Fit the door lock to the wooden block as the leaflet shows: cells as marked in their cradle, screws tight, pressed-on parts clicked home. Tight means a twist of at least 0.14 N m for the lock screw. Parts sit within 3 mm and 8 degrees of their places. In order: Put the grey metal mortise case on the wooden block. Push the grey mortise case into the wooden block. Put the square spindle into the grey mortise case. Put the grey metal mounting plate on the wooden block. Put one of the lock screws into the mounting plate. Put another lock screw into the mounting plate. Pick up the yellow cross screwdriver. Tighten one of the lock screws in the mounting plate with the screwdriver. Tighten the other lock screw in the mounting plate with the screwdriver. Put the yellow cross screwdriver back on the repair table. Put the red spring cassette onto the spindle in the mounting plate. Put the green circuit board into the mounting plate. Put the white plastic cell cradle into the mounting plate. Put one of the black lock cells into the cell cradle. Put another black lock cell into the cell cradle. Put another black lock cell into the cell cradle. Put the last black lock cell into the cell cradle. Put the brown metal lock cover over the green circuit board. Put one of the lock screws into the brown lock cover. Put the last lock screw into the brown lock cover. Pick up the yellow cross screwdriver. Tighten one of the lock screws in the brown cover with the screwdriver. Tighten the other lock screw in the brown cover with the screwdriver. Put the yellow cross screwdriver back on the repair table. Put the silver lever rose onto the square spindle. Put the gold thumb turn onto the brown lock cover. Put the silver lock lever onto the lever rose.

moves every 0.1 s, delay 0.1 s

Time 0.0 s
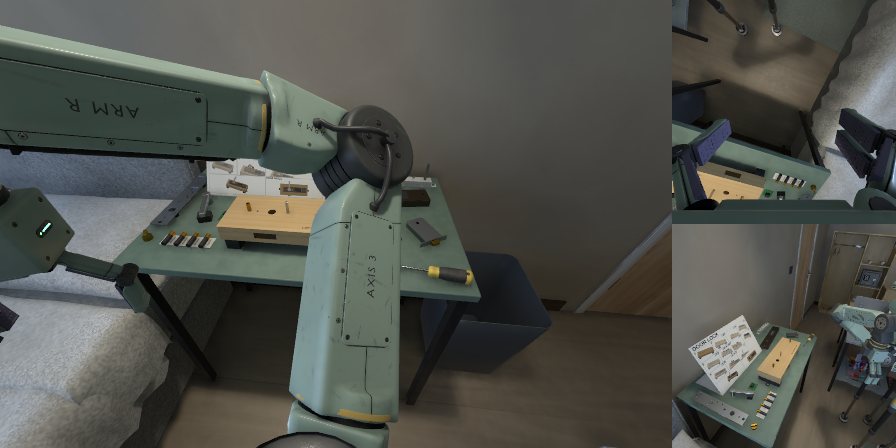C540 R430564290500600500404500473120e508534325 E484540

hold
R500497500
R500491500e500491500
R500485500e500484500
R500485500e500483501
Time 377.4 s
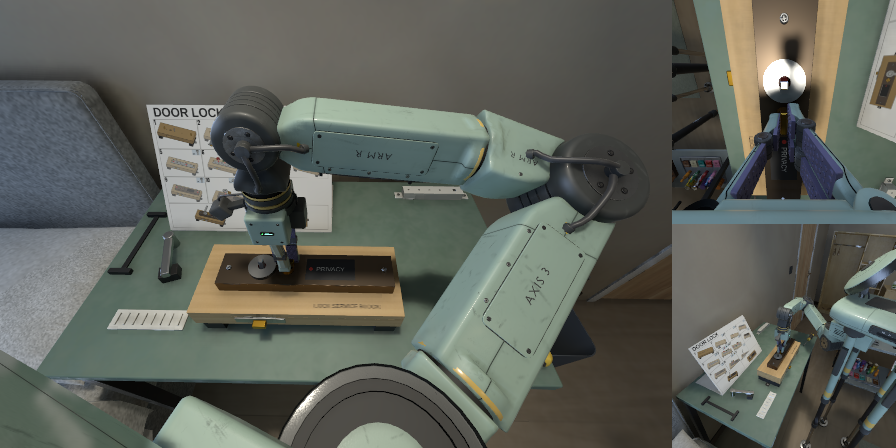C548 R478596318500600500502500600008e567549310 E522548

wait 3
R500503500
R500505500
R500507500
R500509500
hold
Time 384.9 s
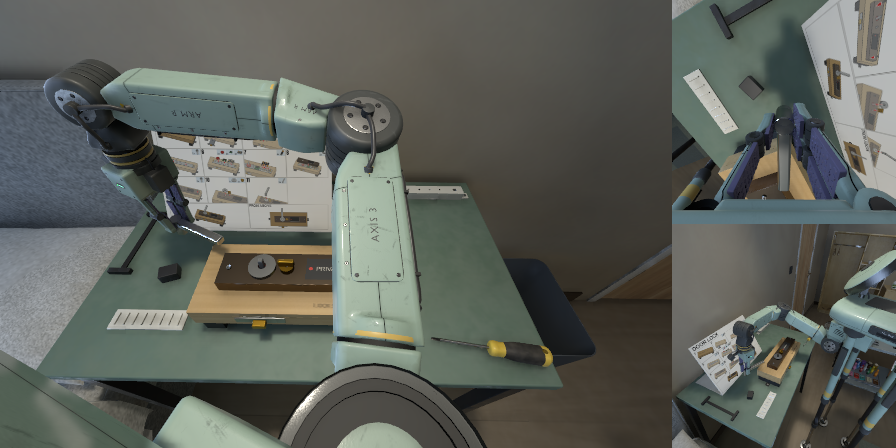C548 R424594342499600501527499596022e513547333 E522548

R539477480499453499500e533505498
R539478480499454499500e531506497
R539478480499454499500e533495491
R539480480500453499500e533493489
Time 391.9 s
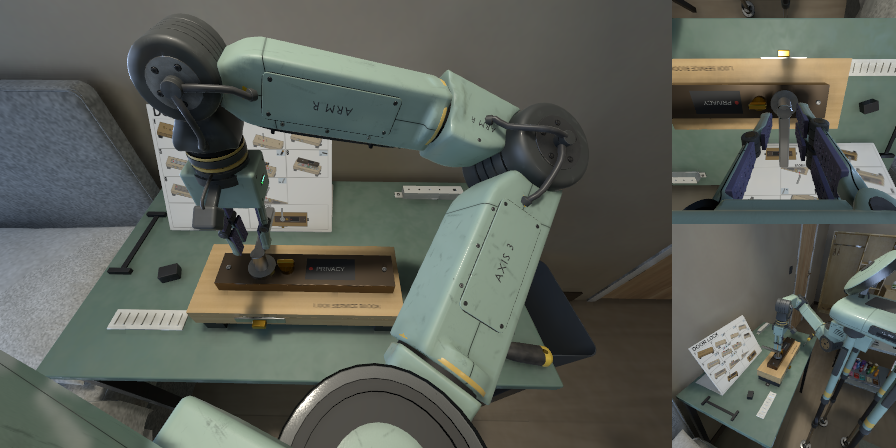C548 R469574316499600503400499503030e555541316 E522548

R522472461
R525480457
R520489466
R513494478499500499500
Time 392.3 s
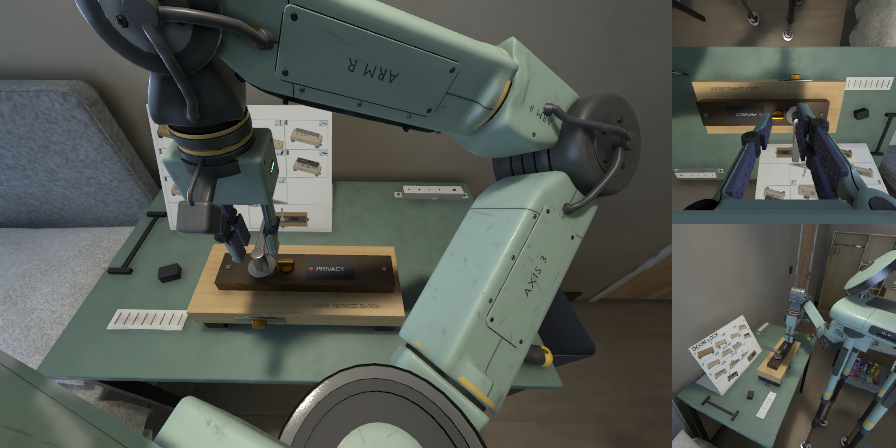C548 R477565301499600504400499503030e561538309 E522548

R506497489
hold
hold
hold
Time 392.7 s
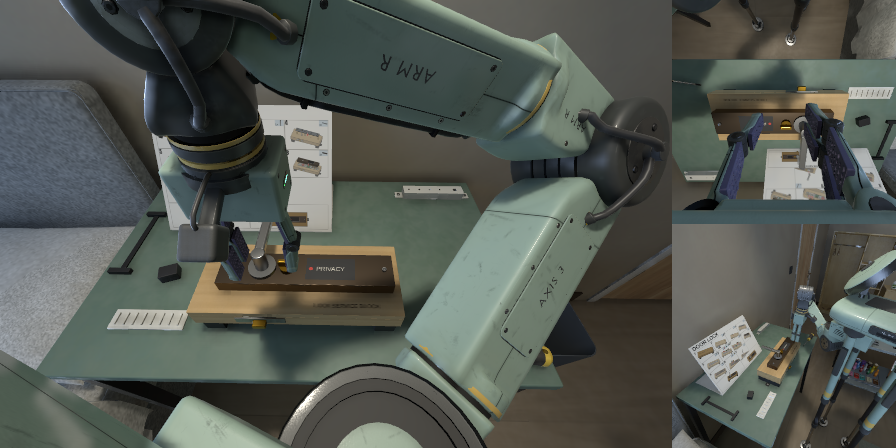C548 R479564297500600503400500503065e562537308 E522548

hold
hold
hold
hold
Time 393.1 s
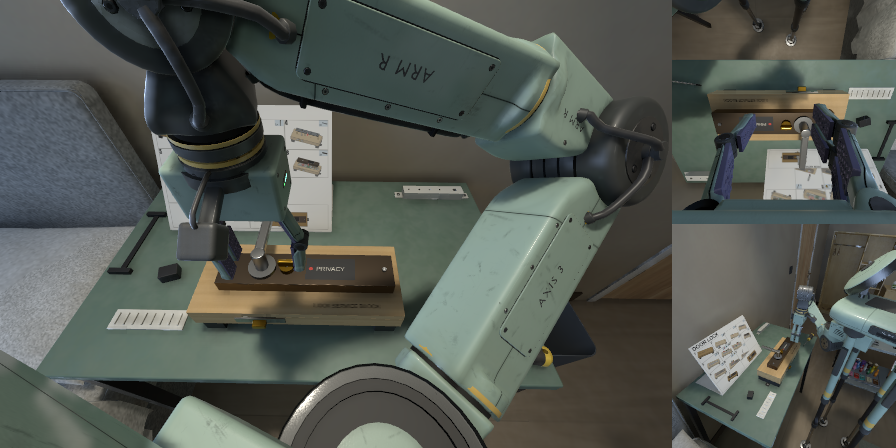C548 R479564297500600503400500503070e562537308 E522548

hold
hold
hold
hold
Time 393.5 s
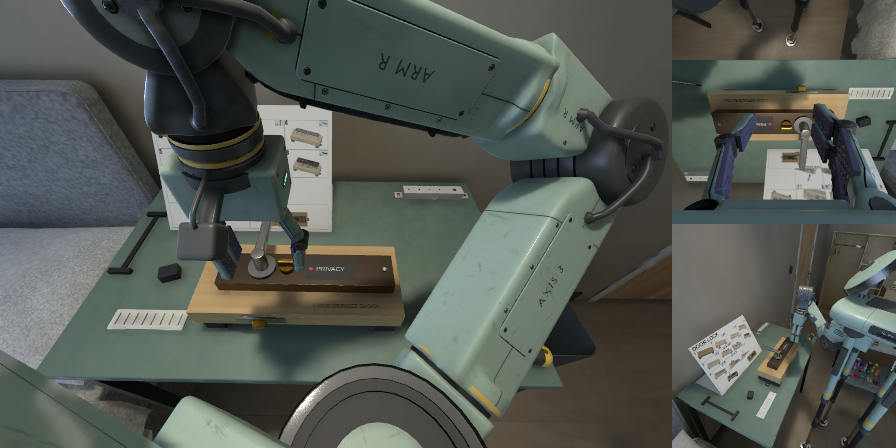C548 R479564297500600503400500503070e562537308 E522548

hold
hold
hold
hold
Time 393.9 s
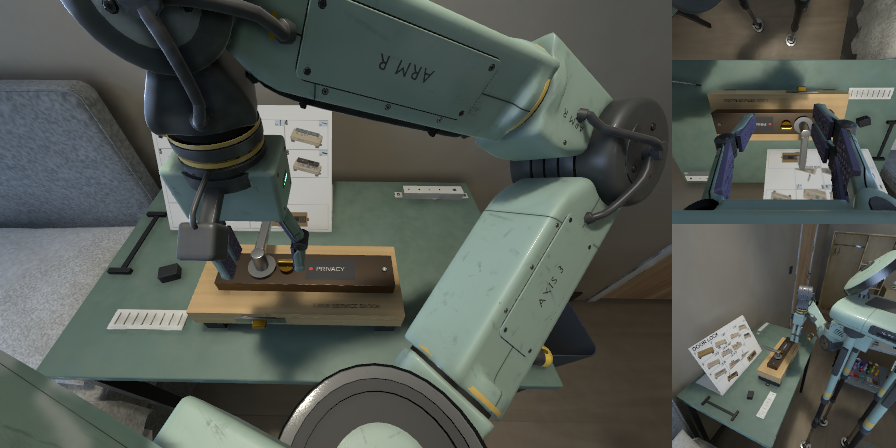C548 R479564297500600503400500503070e562537308 E522548

done
